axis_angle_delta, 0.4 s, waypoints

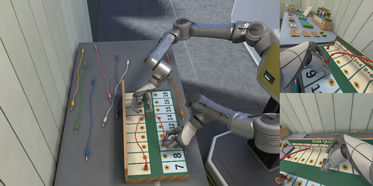R 733 -172 111, 24 66 -71, 94 -35 0, 11, tips 17 31 122, 18 70 123, 7 47 80, -11 44 71. L 695 -3 83, 64 -44 -63, -55 -84 3, 1, tips 18 -40 122, 19 -65 124, 7 -49 69, -11 -46 61. Base. Camera 1052 574 1056, -27 -65 -71, -93 38 0

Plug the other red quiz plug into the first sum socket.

right gripper: 1.1; thumb: 0.0 0.0 0.0; index: 0.0 0.0 0.0; middle: 0.0 0.0 -0.1; ring: 0.0 0.0 0.0
left position: 0.0 0.0 -0.3; gripper: 0.0; thumb: -0.2 -0.5 -0.2; index: 0.1 0.4 -0.2; middle: 0.0 0.0 0.1; ring: 0.0 0.0 0.0
base: 0.0 0.0 0.0
